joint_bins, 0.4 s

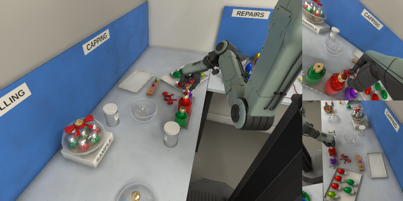R joints 78 -5 110 37 -88 -64, 287 -340 154, 5 -1 -100, 98 -17 5, 5, tips 19 39 148, 21 73 150, 8 53 89, -13 49 79. Torso joints 817. Base. Camera 275 452 713, 20 -74 -64, -97 -25 -1

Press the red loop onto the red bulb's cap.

123 120 136 127 130 132 11 128 128 128 128 128 128 128 128 128 128 128 128 128 128 128 128
